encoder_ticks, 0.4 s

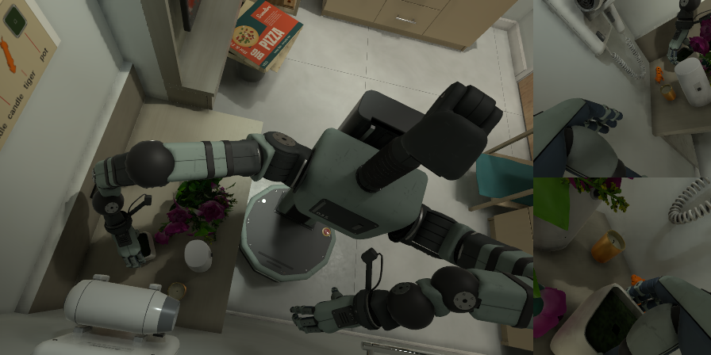R joints 128 37 -47 92 -62 -20 -71, 402 -459 78, 1 1 -100, 74 67 1, 78, tips 12 -7 104, 18 83 105, 3 84 105, -11 84 102. L joints 157 33 70 129 39 -23 -11, 338 -1 357, -11 -13 -99, -77 64 0, 81, tips 13 10 103, 18 -89 104, 3 -89 105, -11 -90 102. Torso joints 680. Base. Camera 391 -196 1007, -37 -2 -93, -42 90 14
3504,2475,1514,3096,1345,1822,1244,78,12,-7,104,18,83,105,3,84,105,-11,84,102,3835,2421,2845,3512,2489,1790,1926,81,13,10,103,18,-89,104,3,-89,105,-11,-90,102,680,0,0,2048

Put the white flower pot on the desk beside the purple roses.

3522,2471,1507,3082,1343,1803,1266,62,13,27,106,17,62,105,3,70,104,-11,78,103,3835,2422,2846,3513,2489,1789,1926,81,13,10,103,18,-89,104,3,-89,105,-11,-90,102,680,0,0,2048
